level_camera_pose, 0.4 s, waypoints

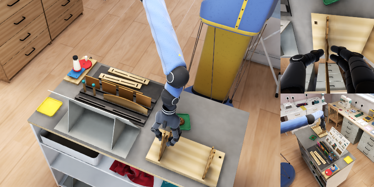R 152 1117 718, 1 99 -14, 92 -7 -40, 19, tips 0 -21 176, 15 20 178, -15 20 178. Base. Camera 2095, 2 74 67, 100 -3 0
R538779429501599486592493460019t500500500i500500500m500500500 B500500500

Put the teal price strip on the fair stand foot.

R541763439501599485588492453016t500503499i500497499m500497499
